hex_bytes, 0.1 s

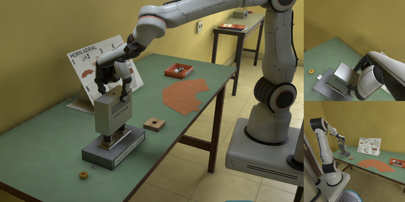R -124 443 970, 0 100 0, -89 0 45, 32, tips 21 29 176, 22 101 178, 9 64 89, -14 61 80, -31 59 72. Camera 667, 1 43 90, 100 -2 0

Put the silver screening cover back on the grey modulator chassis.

8047F8882800800800DF9800800800800800800800800800800800800800800800
